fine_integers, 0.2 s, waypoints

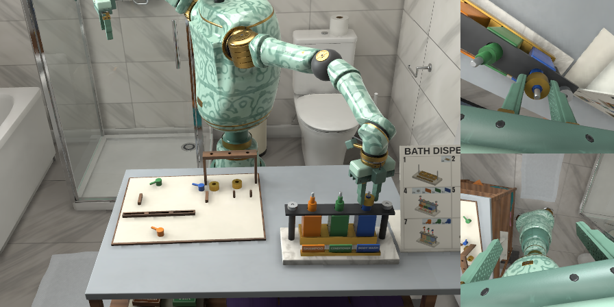R 443 -119 439, 0 0 -100, 0 -100 0, 110. L -73 800 165, 0 0 -100, -100 6 0, 33. Base. Camera 668 1741 1032, -29 -80 -53, -93 36 -3
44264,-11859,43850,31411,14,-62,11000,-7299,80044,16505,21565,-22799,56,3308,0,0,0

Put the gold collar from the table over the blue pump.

44260,-11869,43847,31410,14,-63,11000,-7273,80065,15964,21573,-22798,56,2617,9,0,0
